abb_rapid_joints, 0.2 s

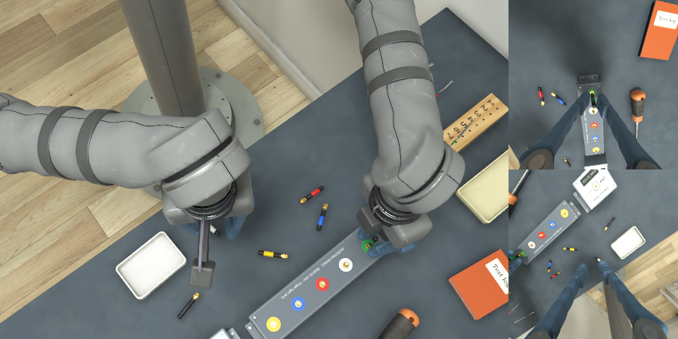R joints 71 20 -60 76 118 -137 119, 620 -129 156, 0 0 -100, -34 -94 0, 22. L joints 75 -2 -61 26 87 -101 142, 733 82 69, 9 -2 -100, 99 -7 9, 14. Camera 801 -167 821, -33 18 -93, 48 88 0
T_ROB_R: MoveAbsJ [71.4,20.5,-59.5,75.7,117.9,-137.0,118.7], vmax, fine, tool0;
T_ROB_R: g_MoveTo 21.8;
T_ROB_L: MoveAbsJ [75.5,-2.1,-60.6,26.0,87.3,-101.4,142.2], vmax, fine, tool0;
T_ROB_L: g_MoveTo 14.5;

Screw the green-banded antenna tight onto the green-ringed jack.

T_ROB_L: MoveAbsJ [75.7,-2.1,-61.1,25.7,87.9,-101.2,162.5], vmax, fine, tool0;
T_ROB_L: g_MoveTo 0.5;
